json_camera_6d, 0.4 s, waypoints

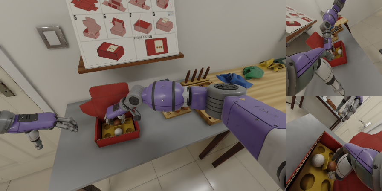R -138 137 575, -5 62 79, -100 4 -9, 40, tips 15 18 125, 24 73 125, 6 73 125, -10 41 60. L -314 153 405, 7 72 70, -82 44 -37, 96, tips 15 12 123, 24 -106 124, 6 -106 125, -10 -40 67. Base. Head -15 42. Camera 530, 0 -74 -67
{"right": {"position": [-0.138, 0.137, 0.575], "rotation": [0.086, 0.786, -0.612, -0.995, 0.039, -0.089], "gripper": 0.040, "thumb": [0.015, 0.018, 0.125], "index": [0.024, 0.073, 0.125], "middle": [0.006, 0.073, 0.125], "ring": [-0.010, 0.041, 0.060]}, "left": {"position": [-0.314, 0.153, 0.405], "rotation": [0.570, 0.545, -0.615, -0.819, 0.437, -0.372], "gripper": 0.096, "thumb": [0.015, 0.012, 0.123], "index": [0.024, -0.106, 0.124], "middle": [0.006, -0.106, 0.125], "ring": [-0.010, -0.040, 0.067]}, "base": [0.000, 0.000, 0.000], "head": [-0.262, 0.732]}

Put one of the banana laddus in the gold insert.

{"right": {"position": [-0.138, 0.134, 0.571], "rotation": [0.086, 0.786, -0.612, -0.995, 0.039, -0.089], "gripper": 0.040, "thumb": [0.015, 0.019, 0.125], "index": [0.024, 0.074, 0.125], "middle": [0.006, 0.074, 0.125], "ring": [-0.010, 0.040, 0.065]}, "left": {"position": [-0.314, 0.153, 0.405], "rotation": [0.570, 0.545, -0.615, -0.819, 0.437, -0.372], "gripper": 0.096, "thumb": [0.015, 0.012, 0.122], "index": [0.024, -0.106, 0.124], "middle": [0.006, -0.106, 0.125], "ring": [-0.010, -0.040, 0.066]}, "base": [0.000, 0.000, 0.000], "head": [-0.262, 0.732]}
